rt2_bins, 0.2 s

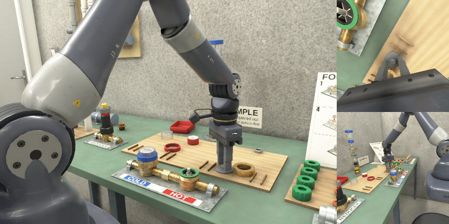R 521 -120 31, 0 0 -100, 65 76 0, 30. Base. Camera -89 -372 340, 79 57 -23, 58 -81 -4

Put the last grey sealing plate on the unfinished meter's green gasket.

0 128 128 126 128 128 128 186 128 128 128
